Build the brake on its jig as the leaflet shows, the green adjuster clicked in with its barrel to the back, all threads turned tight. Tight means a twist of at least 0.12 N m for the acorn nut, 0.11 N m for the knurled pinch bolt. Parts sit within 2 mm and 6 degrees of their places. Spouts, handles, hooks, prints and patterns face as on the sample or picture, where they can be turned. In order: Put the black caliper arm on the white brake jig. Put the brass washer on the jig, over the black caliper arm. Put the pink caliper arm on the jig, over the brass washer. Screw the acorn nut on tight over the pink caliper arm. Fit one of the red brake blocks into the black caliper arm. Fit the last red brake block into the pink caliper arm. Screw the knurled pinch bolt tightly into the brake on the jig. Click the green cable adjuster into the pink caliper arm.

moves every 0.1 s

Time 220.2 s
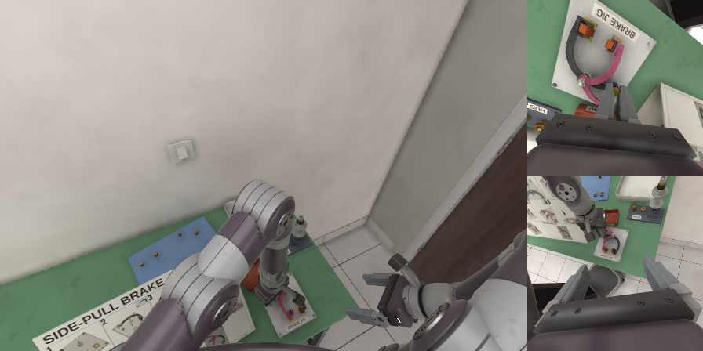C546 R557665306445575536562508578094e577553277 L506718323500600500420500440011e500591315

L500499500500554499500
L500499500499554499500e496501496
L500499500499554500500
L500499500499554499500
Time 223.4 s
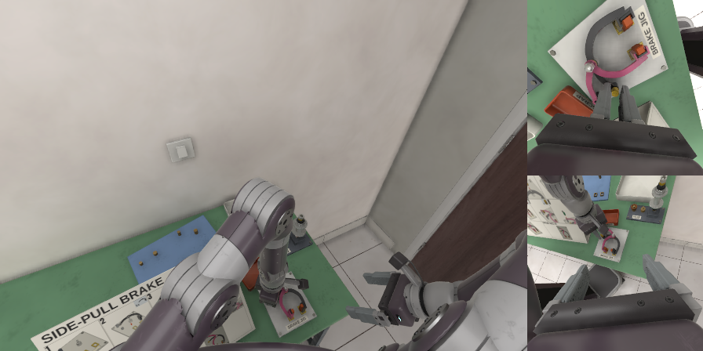C546 R557664306445575536562508578094e577553276 L506717323500600501480501402018e500591315

L500499501500449501500
L499500500500461501500
L499498500500474500500
L499498499499481500500
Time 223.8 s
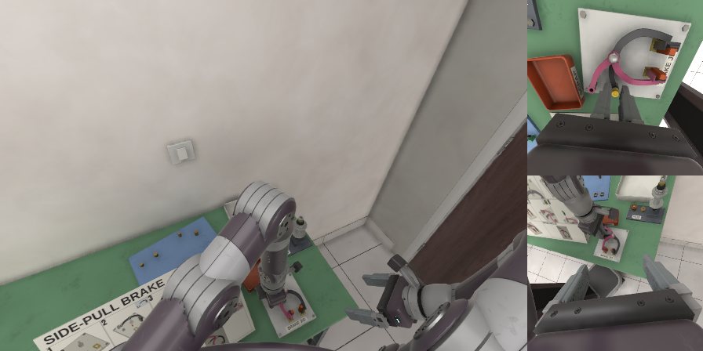C546 R556666306445575536562508578094e577554277 L506719323500600501535501407018e500592315

L499499499499483500500
L500499499499489501500
Re493502495 Le499501497
Le498501496
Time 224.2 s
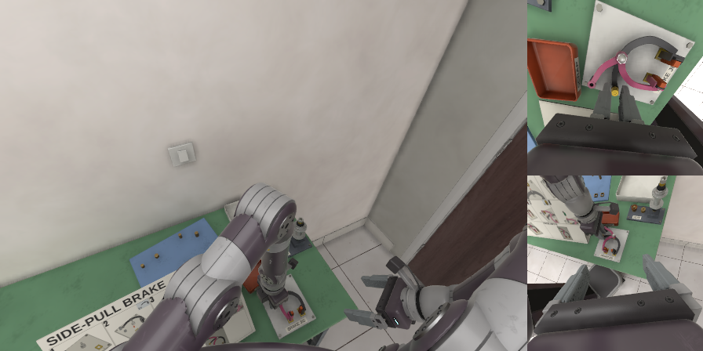C546 R556668306445575536562508578094e577557277 L506720323500600501554501416018e501594316

L498500499500501500482e496502495
Le496501495
Le496501495
Le496501495
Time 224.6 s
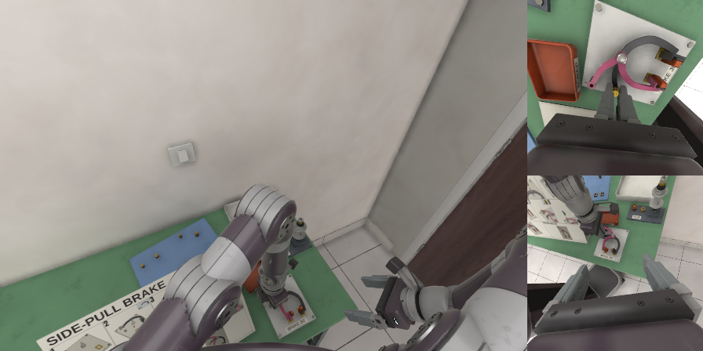C546 R557668306445575536562508578094e576557276 L506721323500600501554501416011e500595316

Le496501495
L499499499500506500500e496501496
L499499499500515500500
L499499500500530500500
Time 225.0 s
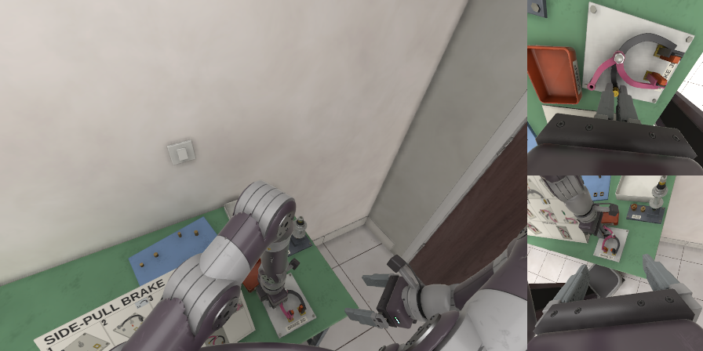C546 R556666306445575536563508578094e574555274 L506718323500600501545501410011e500592315

L499499500500545500500
L499499500500553500500
L499499500500555500500
L499499500500554500500
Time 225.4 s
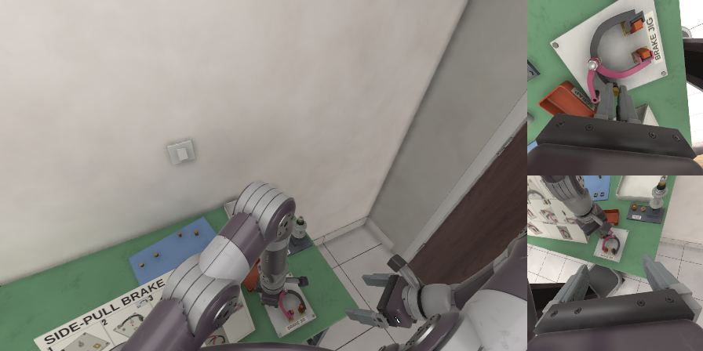C546 R556666306445575536562508578094e574555275 L506719323500600501482501402011e500593316

L499499500500554500500
L500499500500554500500
L500499500500554500500
Re506498504 L500499500500554500500e495502497
